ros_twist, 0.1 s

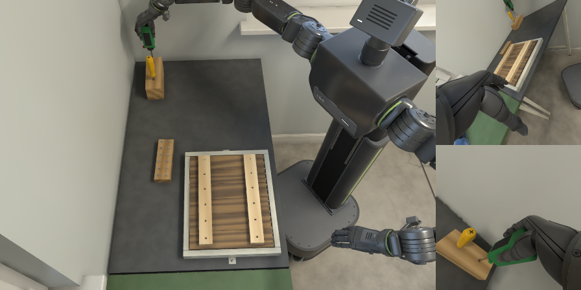R 441 -722 1027, 0 0 -100, 90 -44 0, 36, tips 10 17 107, 20 65 109, 1 66 110, -15 64 105, -26 46 93. L 331 340 1018, 0 0 -100, -50 87 0, 81, tips 13 10 103, 18 -89 104, 3 -90 105, -11 -90 102, -24 -88 86. Base. Camera 808 406 1993, -28 -46 -84, -85 53 0

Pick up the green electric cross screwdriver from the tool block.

right_twist: {linear: {x: -0.026, y: 0.201, z: 0.082}, angular: {x: 0.00, y: 0.00, z: 0.00}}
right_gripper: {position: 0.021}
right_thumb: {thumb_x: 0.000, thumb_y: 0.000, thumb_z: 0.000}
right_index: {index_x: 0.000, index_y: 0.000, index_z: 0.000}
right_middle: {middle_x: 0.000, middle_y: 0.000, middle_z: 0.000}
right_ring: {ring_x: 0.000, ring_y: 0.000, ring_z: 0.000}
right_little: {little_x: 0.000, little_y: 0.000, little_z: 0.000}
left_twist: {linear: {x: 0.000, y: 0.000, z: 0.000}, angular: {x: 0.00, y: 0.00, z: 0.00}}
left_gripper: {position: 0.081}
left_thumb: {thumb_x: 0.000, thumb_y: 0.000, thumb_z: 0.000}
left_index: {index_x: 0.000, index_y: 0.000, index_z: 0.000}
left_middle: {middle_x: 0.000, middle_y: 0.000, middle_z: 0.000}
left_ring: {ring_x: 0.000, ring_y: 0.000, ring_z: 0.000}
left_little: {little_x: 0.000, little_y: 0.000, little_z: 0.000}
cmd_vel: {linear: {x: 0.000, y: 0.000}, angular: {z: 0.00}}
